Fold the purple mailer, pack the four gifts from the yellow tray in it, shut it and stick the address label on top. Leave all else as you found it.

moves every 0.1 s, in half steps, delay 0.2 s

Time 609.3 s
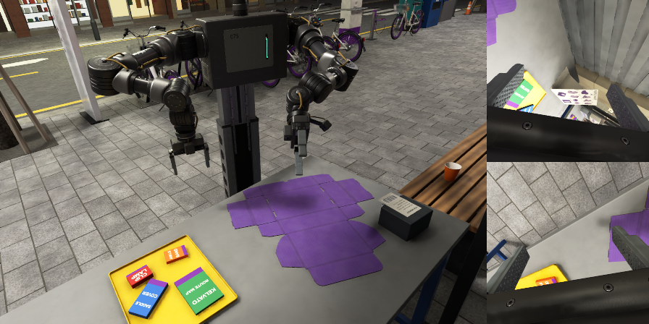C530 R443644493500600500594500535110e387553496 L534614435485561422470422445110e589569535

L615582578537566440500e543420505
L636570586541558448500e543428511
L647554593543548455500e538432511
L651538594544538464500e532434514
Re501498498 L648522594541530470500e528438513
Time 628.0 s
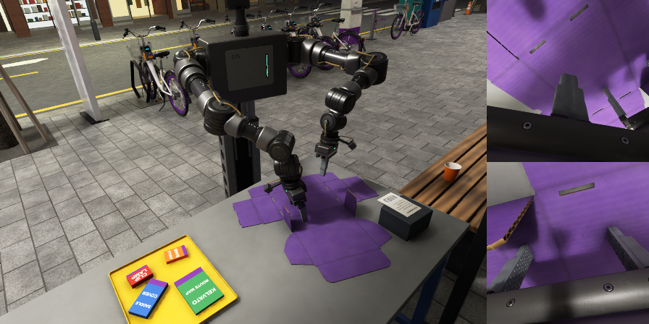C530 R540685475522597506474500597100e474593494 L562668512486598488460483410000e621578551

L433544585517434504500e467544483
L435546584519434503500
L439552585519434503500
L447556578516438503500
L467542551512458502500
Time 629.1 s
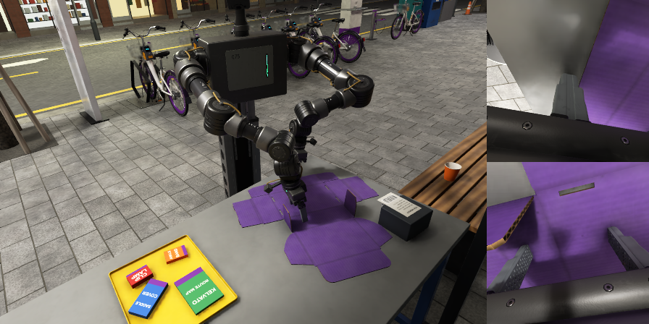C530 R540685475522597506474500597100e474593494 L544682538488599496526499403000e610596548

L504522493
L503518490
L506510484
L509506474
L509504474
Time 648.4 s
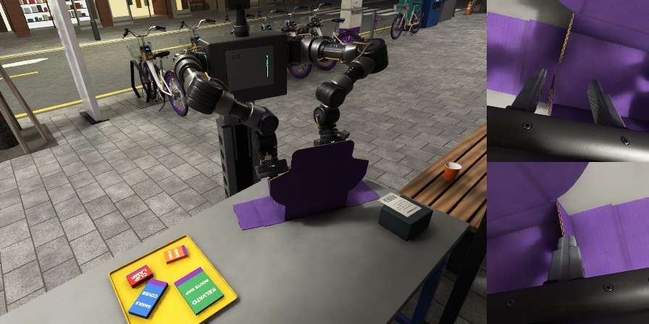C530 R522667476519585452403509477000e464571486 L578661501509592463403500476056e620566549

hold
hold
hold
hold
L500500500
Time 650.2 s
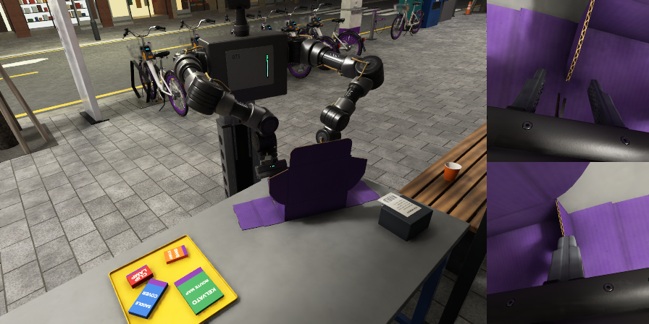C530 R522668477519585452403509477000e465571486 L580682496510592463403500474056e616580548

L509514468
L508512472
L504514483
L504514493
L501512498
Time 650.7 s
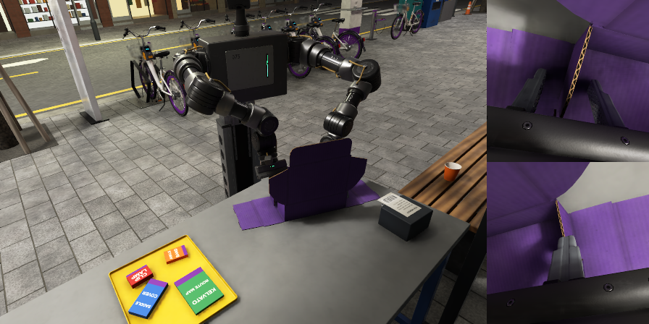C530 R522668477519585452403509477000e465571486 L581684490510593463403500475056e613582546

hold
hold
R501506498
L501512498500500500460
L501512498500500500460
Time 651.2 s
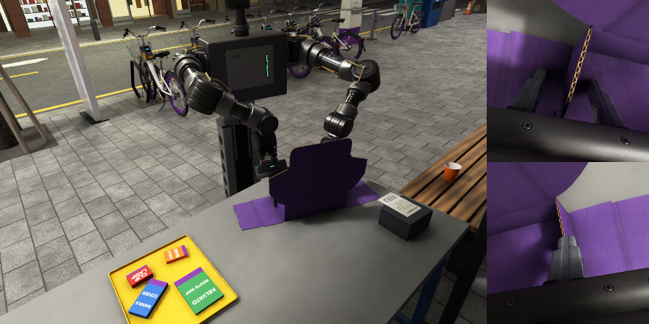C530 R522668477519585452403509477000e465571486 L581684490510593463403500475056e613582546

L501512498498500499460
L501514498498500499460
hold
hold
hold
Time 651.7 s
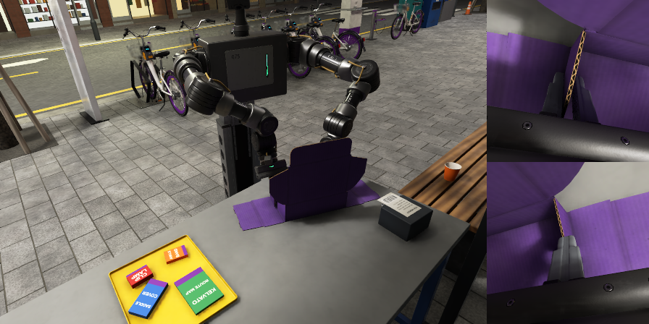C530 R521668477519585452403509477000e465571486 L581684489510592463403500474003e613582546

hold
R495500496503500500500
R467482483509498505500
R435462471516498509500 L502516501
R406464465522498511500e400446476
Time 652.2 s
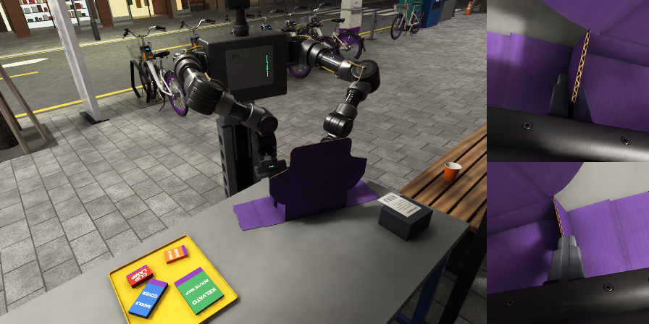C530 R518667476518587455403508476000e462570486 L582684489510592463404500474003e613582546

R391486471524498512500e392462482
R387510475524498512500e395482488
R389524480524498512500
R395540482524498512500
R404554484524498512500
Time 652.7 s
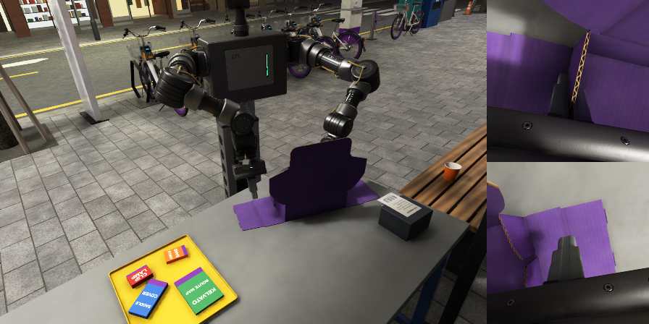C530 R495665471511595471403504476000e438563482 L582684489510592463404500474003e613582546

R431578489522498511500
R460592492522498511500e492572504
R485570496515498507500e506558502
Re503534503
R501506498
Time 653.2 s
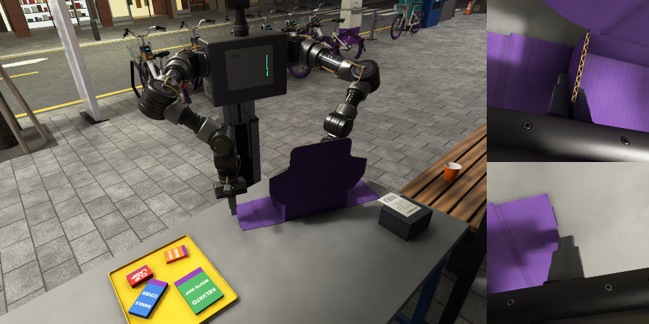C530 R479682469504599489403501475000e429574483 L582684489510592463404500474003e613582546

hold
hold
hold
R504510495499498502500
R507518495
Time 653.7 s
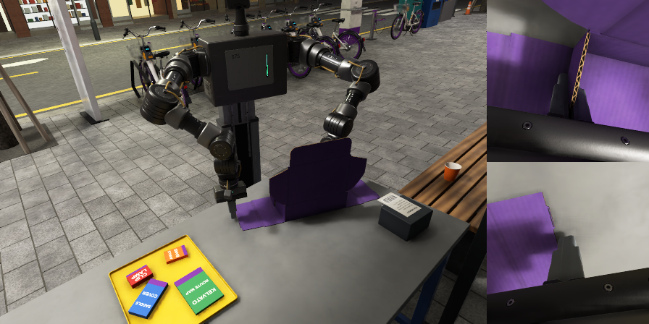C530 R479682469504599488403501475000e429575483 L582684489510592463404500474003e613582546

R507522495
R508518496
R513512500
R517504504501500498500
R519502503501500496500
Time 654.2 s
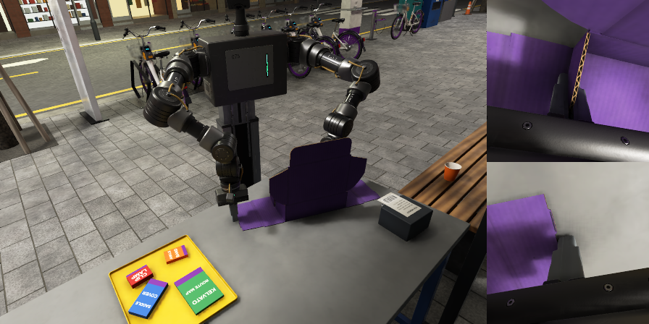C530 R481685469503599488403500474000e431578483 L582684489510592463404500474003e613582546

R513498500502500491500
R514494502505500481500
R514488502510500472500
R519480503511498465500
R521476502511498462500
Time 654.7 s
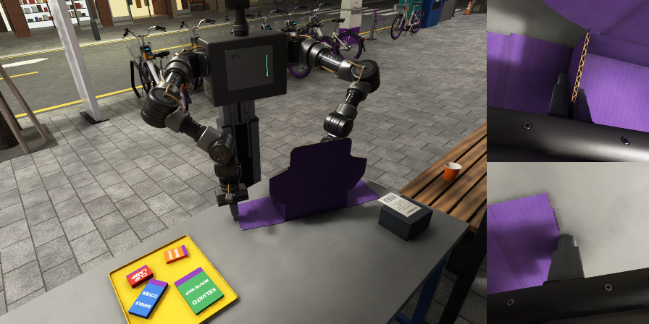C530 R481685469512599490404509474000e425578484 L582684489510592463403500474003e613582546

R526472503510500464500
R532472506510500467500
R537472505508500475500
R543474508e494492500
R552466510498500493500e519484493
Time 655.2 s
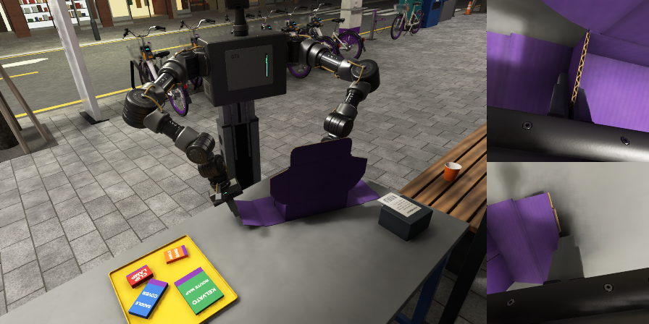C530 R484678470536593497409535476000e411579487 L582684489511592463404501474003e613582546

R562458513490502499500e533474489
R564446514485504508500
R562438513481504516500
R562438513479504522500
R561446512479504524518 L496516499
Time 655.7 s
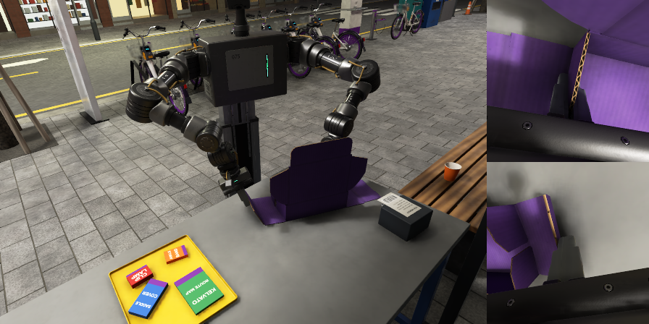C530 R497666473531594487407527474000e420571484 L582684489510592463404500474003e613582546

R559456511479502524500
R559468511478502523539
R562480513479502522500
R566494514480502517532 L496516499
R564508514484500510500e608498523
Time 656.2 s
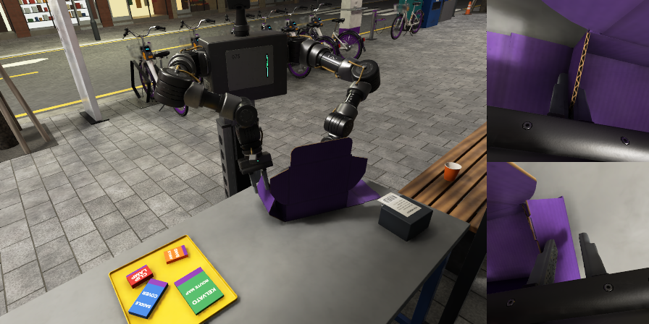C530 R511657476512595471404504474047e448562483 L582684489511592463404500474003e613582546

R556520511485500503530
R542530506487500497500
R526538503487500497516
R513546500487500497500
R507550498487500497500
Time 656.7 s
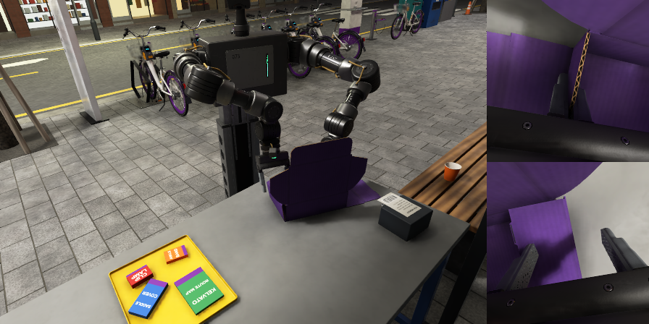C530 R522663479511590459403500474092e467565487 L582684489510592463403500474003e613582546

R503556497
R503560497497498500481
R498562496
R495558496500500500461
R493544496
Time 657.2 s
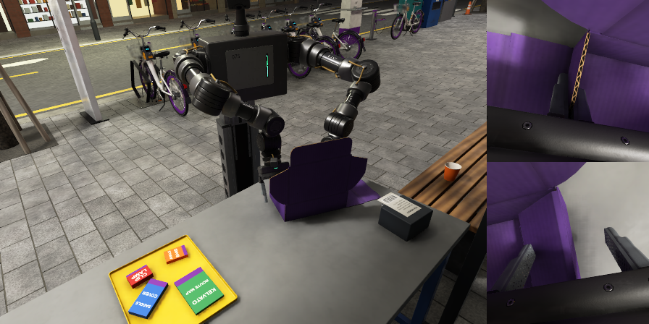C530 R522676479512588454404500473086e470576488 L582684489510592463403500474003e613582546

R493530496502500501460
R497516497502500501469 L497516500
R500508497
R495508493500500503463
hold
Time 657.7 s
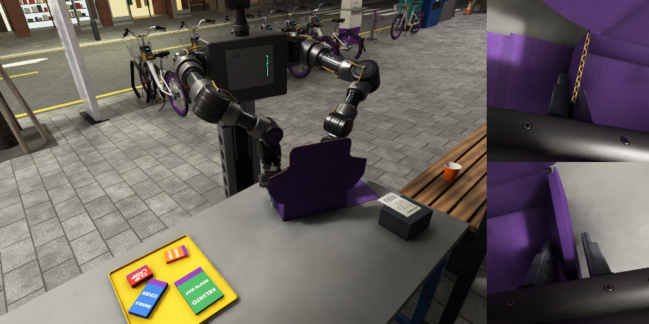C530 R523680479513588455404501474034e469580489 L581684489510592463403500474003e613582546

hold
hold
hold
hold
hold
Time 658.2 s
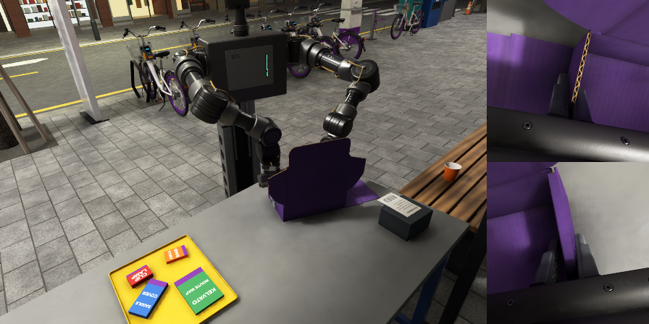C530 R522680479515588455404503474017e468580488 L581684489510592463403500475003e613582546

hold
hold
R505512497500500500497
R507516498
R507522498
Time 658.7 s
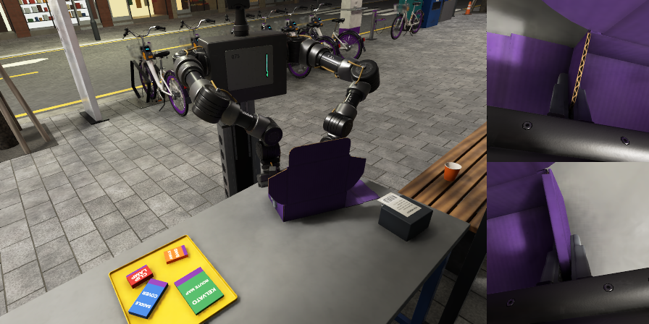C530 R521680479512588454403500474009e469580489 L581684489510592463403500475003e613582546

R507526498500498500507
R507530498
R507528498501500498507
hold
hold
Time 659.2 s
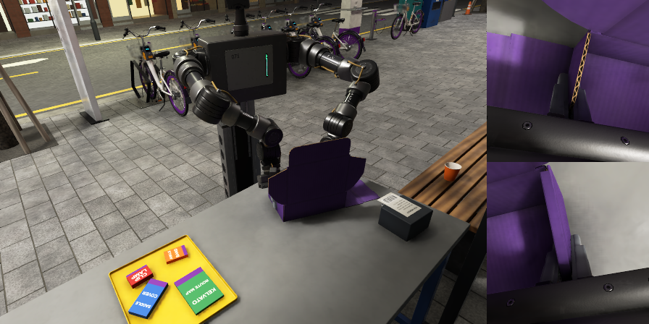C530 R521681479511589456403499474010e469581489 L581684489510592463403500475003e613582546

hold
R507518495 L504508501
R507514495e507504504 L504502501500500500534
L504500501
L504500498
R507512495 L503500497
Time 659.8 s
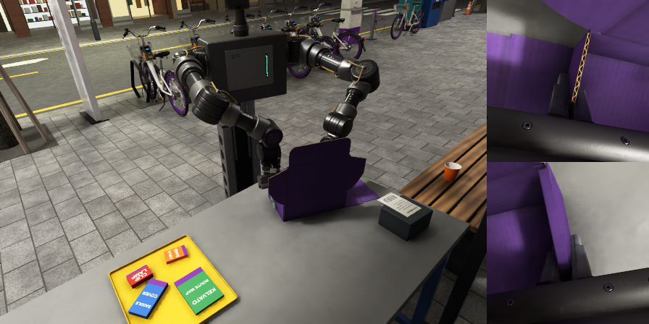C530 R521681479511589457403500474009e469580489 L581684490510593463403500475008e614582546

hold
hold
L501494498
L499460510
L495420522
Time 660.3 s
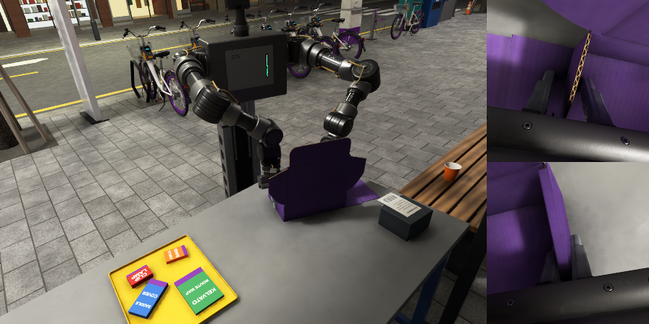C530 R521681479512589457404500474009e470580489 L581684490510592463403500475037e614582546

L495392527e525418511
L506392526e527414515
L541420526
L576456530504500501464
L604490535510498503500
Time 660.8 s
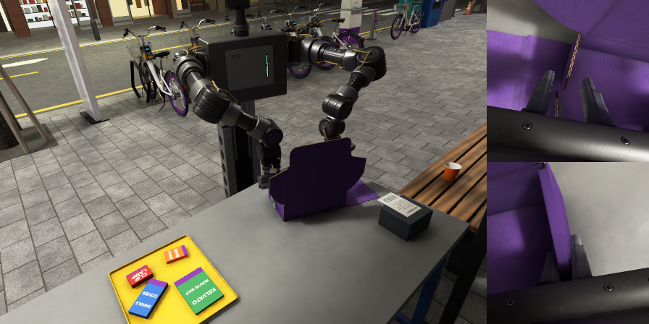C530 R521681479512589457404500473009e470580489 L583661496510592462403500475037e621565550

L612510534516498506500
L613520533519500505500
L610526530519500505500e537500547
L602544528519500505500
L587566524519500505500
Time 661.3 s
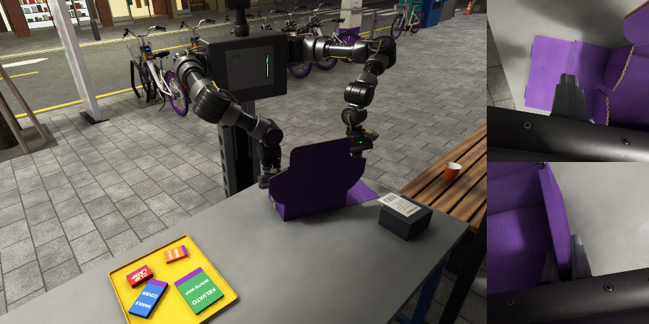C530 R522681479512589457404500473009e469580489 L606662503507596472403500474000e634564565

L557592516519500505500
L527600505517500504500
L507574501512500502500
L501536498
hold
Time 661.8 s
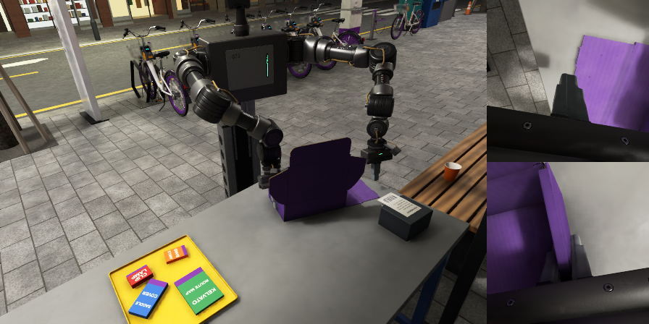C530 R522681479512589457404500473009e469580489 L621680507503599487403500474000e632575563

hold
hold
hold
hold
L501502496
hold
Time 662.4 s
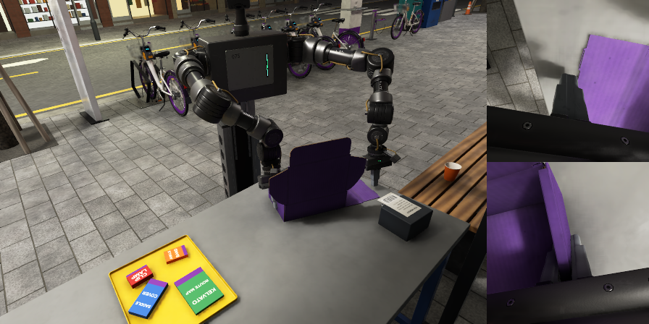C530 R522681479512589457404500473009e470580489 L621682507503599488403500474000e632575563

hold
hold
L500512500502498501500
L497522503
L497524503
L496520499
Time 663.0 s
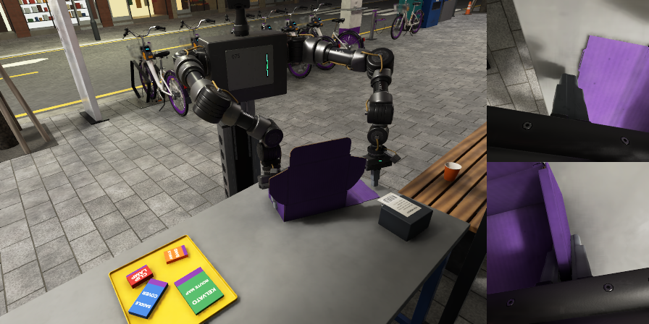C530 R522681479512589457404500473009e470580489 L621683508503599488404500473000e632576562

L490512497
L482506493
L485502493499500504500
L488498493497500510500
L488492493495500519500
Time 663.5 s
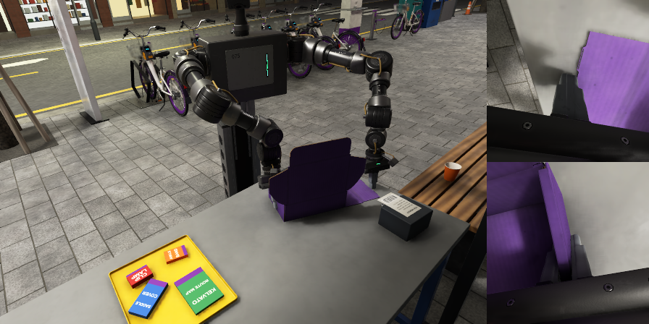C530 R522681479512589457404500473009e469580489 L620685508504599488404500473000e631578562

L488488493492502528500
L484482491490502533500
L481478492489502538500
L475474489489500538500
L472474487490502533500
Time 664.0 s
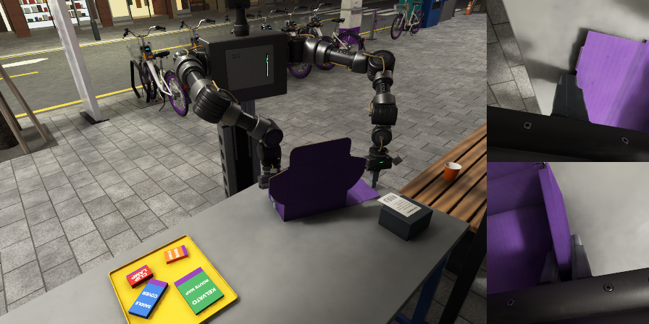C530 R522681479512589457404500473009e469580489 L619683508487598484405483473000e636578569

L465476486492502525500
L460476485
L450470482495500503500
L443462478493498496500e503476497
L444446476492496485500
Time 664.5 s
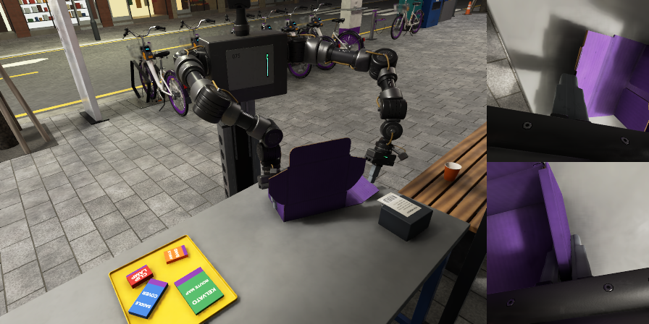C530 R521681479512590457404500473009e469580489 L613675506470593478410464475000e639577573

L443438478494496476500
L443440478496496471500
L443448478496496468518
L446458478495498469500
L444468476493500471540
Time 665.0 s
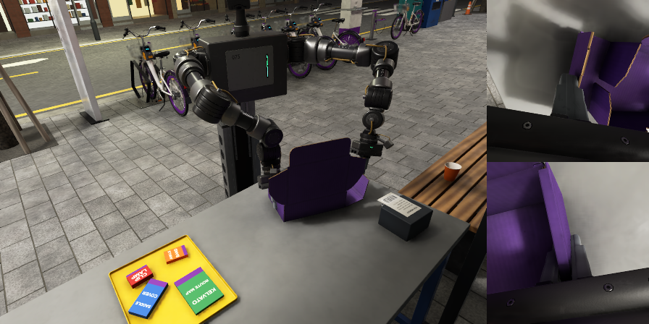C530 R521681479512590457404500474009e469580489 L600662502489595472405481474000e636567567

R505512497494500498500 L441480477495500472500
L438494477494498476540
L440508478491498482535e439498438
L449520480489500491540
L462530483488500495528
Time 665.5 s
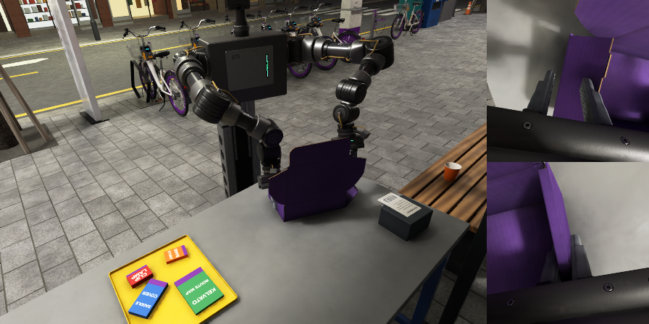C530 R521681479511590457404500474009e470580489 L586657497509594466404499473057e623563553

L476538488488500495521
L489546491488500495500
L497550495488500495500
L501556496
L501562498497500497481
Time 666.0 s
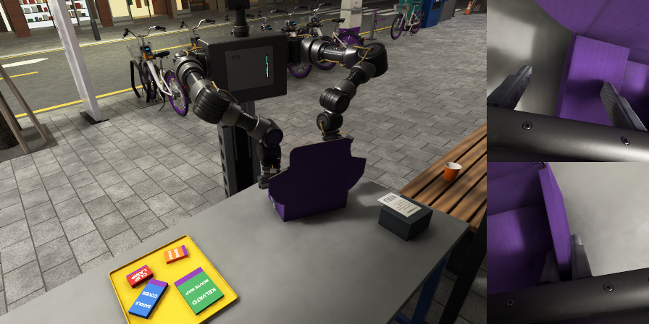C530 R521681479511590457404500474009e470580489 L580666495512589456404500473092e619570549

L503564500
L506560500500500500461
L508544499
L508530499500500500460
L503516500
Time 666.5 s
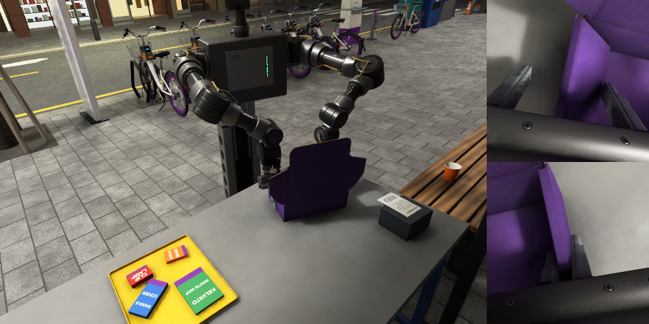C530 R521681479511590457404500473009e469580489 L580679495512588455404500473092e618581549

L501506498500500500460
L501506498500500500460
L503506497500500500460
L504504498498502499465
Le500494500
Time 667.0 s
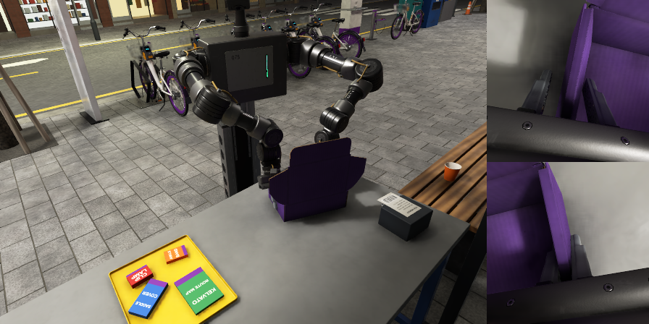C530 R522681479512590457404500473009e469580489 L580680495512589456404500473021e617582549

L503504497
hold
hold
hold
L501508496497502500507
